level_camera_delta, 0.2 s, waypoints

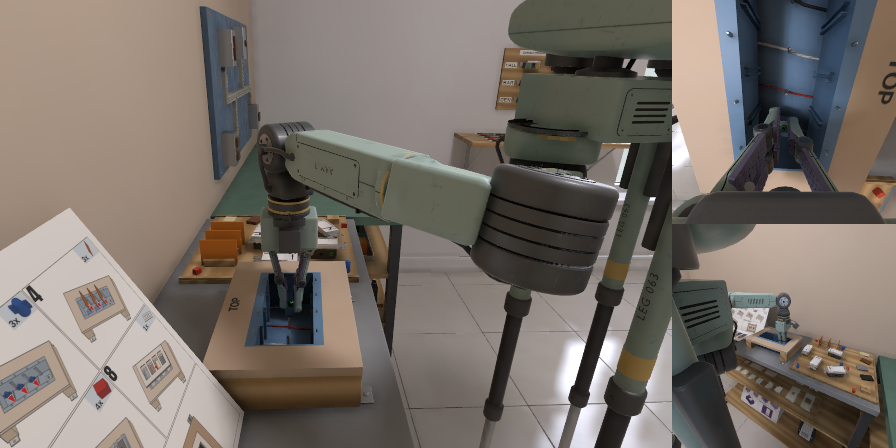R -66 366 601, 0 100 0, -99 0 -12, 8. Base. Camera 405, 1 37 93, 100 -2 0

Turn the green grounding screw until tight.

R496500501500564500500 B500500500
